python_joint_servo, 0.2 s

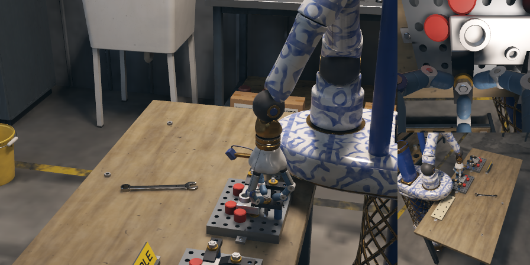R joints -97 31 -35 133 40 27 149, 194 302 75, 0 0 -100, -51 -86 0, 26, tips 0 -21 132, 18 10 133, -18 11 132. Torso joints 590. Base. Camera -44 1686 944, 25 -86 -44, -96 -27 -2
arm.servo_j([-1.689, 0.539, -0.604, 2.320, 0.705, 0.468, 2.609])
arm.gripper.move(0.026)
arm.move_thumb(0.000, -0.021, 0.132)
arm.move_index(0.018, 0.010, 0.133)
arm.move_middle(-0.018, 0.011, 0.132)
torso.move(0.590)
base.move(0.000, 0.000, 0.000)

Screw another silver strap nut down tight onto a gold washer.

arm.servo_j([-1.700, 0.531, -0.616, 2.321, 0.694, 0.476, 2.619])
arm.move_index(0.019, 0.011, 0.133)
arm.move_middle(-0.018, 0.011, 0.133)
